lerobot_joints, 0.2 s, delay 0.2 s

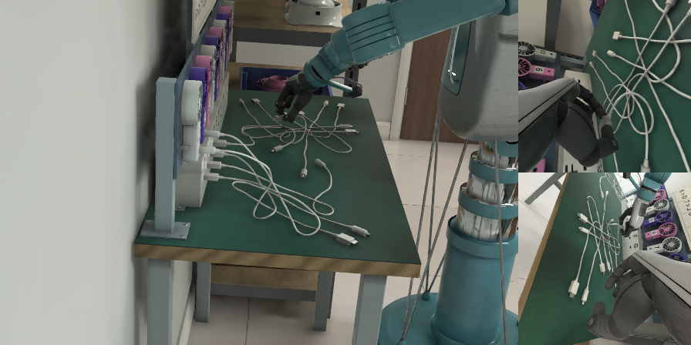R joints 87 100 -122 139 28 -23 2, 328 -325 100, 34 -20 -92, 51 86 0, 15, tips 18 26 106, 17 68 108, 7 43 74. L joints 78 18 -107 97 20 -50 35, 504 -8 50, 43 20 -88, -41 91 1, 4, tips 17 -33 106, 19 -61 108, 6 -45 62. Torso joints 292. Base. Camera 453 1626 605, 5 -92 -39, -99 -8 6
{"right_j1.pos": 87.4, "right_j2.pos": 99.6, "right_j3.pos": -122.4, "right_j4.pos": 138.8, "right_j5.pos": 27.6, "right_j6.pos": -22.7, "right_j7.pos": 2.4, "right_grip.pos": 15, "right_thumb_x.pos": 17.6, "right_thumb_y.pos": 25.8, "right_thumb_z.pos": 106.5, "right_index_x.pos": 17.1, "right_index_y.pos": 67.9, "right_index_z.pos": 107.7, "right_middle_x.pos": 6.6, "right_middle_y.pos": 43.2, "right_middle_z.pos": 74.2, "left_j1.pos": 78.2, "left_j2.pos": 18.4, "left_j3.pos": -107.2, "left_j4.pos": 97.4, "left_j5.pos": 19.7, "left_j6.pos": -50.1, "left_j7.pos": 35.1, "left_grip.pos": 5, "left_thumb_x.pos": 16.7, "left_thumb_y.pos": -33.3, "left_thumb_z.pos": 106.1, "left_index_x.pos": 18.6, "left_index_y.pos": -60.9, "left_index_z.pos": 107.5, "left_middle_x.pos": 6.3, "left_middle_y.pos": -44.7, "left_middle_z.pos": 62.5, "t1.pos": 292.2, "forward.pos": 0.0, "left.pos": 0.0, "turn_left.pos": 0.0}

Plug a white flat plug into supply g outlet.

{"right_j1.pos": 87.5, "right_j2.pos": 99.4, "right_j3.pos": -122.7, "right_j4.pos": 138.6, "right_j5.pos": 27.3, "right_j6.pos": -22.5, "right_j7.pos": 2.7, "right_grip.pos": 16, "right_thumb_x.pos": 17.9, "right_thumb_y.pos": 25.3, "right_thumb_z.pos": 106.2, "right_index_x.pos": 17.1, "right_index_y.pos": 67.9, "right_index_z.pos": 107.6, "right_middle_x.pos": 6.6, "right_middle_y.pos": 43.2, "right_middle_z.pos": 74.3, "left_j1.pos": 86.1, "left_j2.pos": 12.3, "left_j3.pos": -117.6, "left_j4.pos": 77.3, "left_j5.pos": 34.7, "left_j6.pos": -20.8, "left_j7.pos": 17.6, "left_grip.pos": 0, "left_thumb_x.pos": 19.8, "left_thumb_y.pos": -55.3, "left_thumb_z.pos": 92.1, "left_index_x.pos": 22.4, "left_index_y.pos": -39.9, "left_index_z.pos": 93.5, "left_middle_x.pos": 6.3, "left_middle_y.pos": -44.8, "left_middle_z.pos": 62.5, "t1.pos": 293.2, "forward.pos": 0.0, "left.pos": 0.0, "turn_left.pos": 0.0}
